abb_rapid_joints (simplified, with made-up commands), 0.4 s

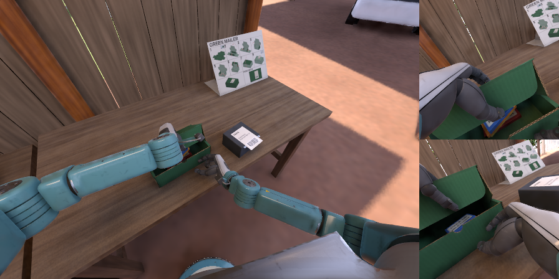R joints 12 31 -48 105 -30 -31 134, 474 -69 826, 42 78 -47, 88 -47 0, 17, tips 15 24 124, 15 70 125, 6 43 74. L joints 66 15 -84 98 9 -84 108, 547 -9 912, 30 -26 -92, -92 -34 -20, 66, tips 16 -10 124, 22 -89 126, 5 -93 125. Torso joints 322. Base. Head -15 49. Camera 138 -20 1374, 63 -17 -76, -26 -97 0
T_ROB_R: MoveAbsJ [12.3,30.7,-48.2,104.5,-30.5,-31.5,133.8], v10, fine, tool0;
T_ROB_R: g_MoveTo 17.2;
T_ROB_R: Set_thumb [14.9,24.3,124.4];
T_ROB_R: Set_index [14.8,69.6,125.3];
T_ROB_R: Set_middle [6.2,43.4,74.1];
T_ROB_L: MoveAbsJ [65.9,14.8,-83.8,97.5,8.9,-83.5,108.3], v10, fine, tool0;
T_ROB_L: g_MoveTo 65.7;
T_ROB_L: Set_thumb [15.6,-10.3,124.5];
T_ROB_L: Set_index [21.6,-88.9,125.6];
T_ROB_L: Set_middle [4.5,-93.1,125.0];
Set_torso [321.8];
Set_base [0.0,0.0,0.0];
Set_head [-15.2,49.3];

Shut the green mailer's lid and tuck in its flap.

T_ROB_R: MoveAbsJ [12.3,30.8,-48.2,104.7,-30.4,-31.6,133.7], v10, fine, tool0;
T_ROB_R: g_MoveTo 17.4;
T_ROB_R: Set_thumb [15.0,24.2,124.4];
T_ROB_R: Set_index [14.6,69.7,125.7];
T_ROB_R: Set_middle [6.1,43.5,74.5];
T_ROB_L: MoveAbsJ [63.7,13.3,-88.6,98.4,0.0,-86.5,112.2], v60, fine, tool0;
T_ROB_L: g_MoveTo 52.2;
T_ROB_L: Set_thumb [15.1,-14.6,124.4];
T_ROB_L: Set_index [21.3,-86.4,125.8];
T_ROB_L: Set_middle [4.5,-90.4,125.0];
Set_base [0.1,-0.2,0.0];
Set_head [-15.0,49.2];
